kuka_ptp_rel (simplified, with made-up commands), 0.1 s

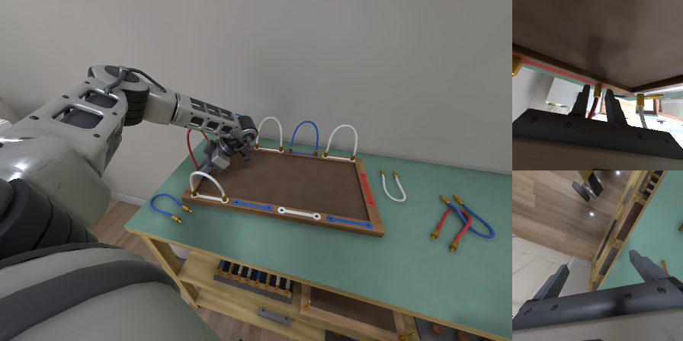R joints -3 134 6 132 -53 64 -109, 300 -290 1054, 0 0 -100, 56 83 0, 110. L joints 94 52 -123 82 -99 103 -20, 382 465 887, -47 55 -69, -76 -65 0, 28. Torso joints 418. Base. Head 35 41. Camera 108 49 1299, 61 44 -66, 58 -81 0

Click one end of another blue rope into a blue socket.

L: PTP_REL {A1 0.21, A2 -0.41, A3 0.21, A4 -0.36, A5 0.24, A6 0.40, A7 -0.16}
